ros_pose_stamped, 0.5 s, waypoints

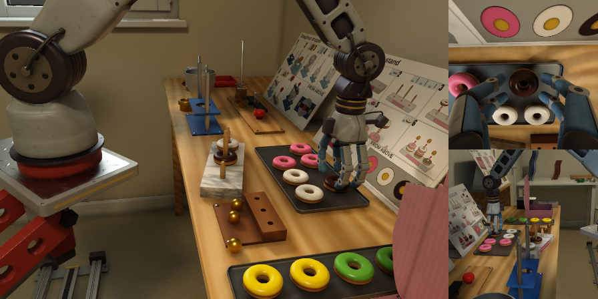R 680 -447 39, 0 0 -100, -64 -77 0, 56, tips 18 -36 146, 18 36 146, -18 36 146, -18 -36 146. Base. Camera -20 -662 402, 72 56 -41, 62 -79 2
pose: {position: {x: 0.6796, y: -0.4473, z: 0.0387}, orientation: {x: 0.941, y: -0.339, z: 0.001, w: 0.001}}
gripper: {position: 0.0564}
thumb: {thumb_x: 0.0184, thumb_y: -0.0362, thumb_z: 0.1464}
index: {index_x: 0.0184, index_y: 0.0361, index_z: 0.1463}
middle: {middle_x: -0.0184, middle_y: 0.0360, middle_z: 0.1462}
ring: {ring_x: -0.0184, ring_y: -0.0359, ring_z: 0.1463}
base: {forward: 0.0000, left: 0.0000, turn_left: 0.000}

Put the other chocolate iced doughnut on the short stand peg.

pose: {position: {x: 0.6786, y: -0.4476, z: 0.0234}, orientation: {x: 0.941, y: -0.339, z: 0.002, w: 0.001}}
gripper: {position: 0.0285}
thumb: {thumb_x: 0.0184, thumb_y: -0.0260, thumb_z: 0.1456}
index: {index_x: 0.0184, index_y: 0.0249, index_z: 0.1455}
middle: {middle_x: -0.0184, middle_y: 0.0246, middle_z: 0.1454}
ring: {ring_x: -0.0184, ring_y: -0.0246, ring_z: 0.1454}
base: {forward: -0.0002, left: -0.0002, turn_left: 0.000}
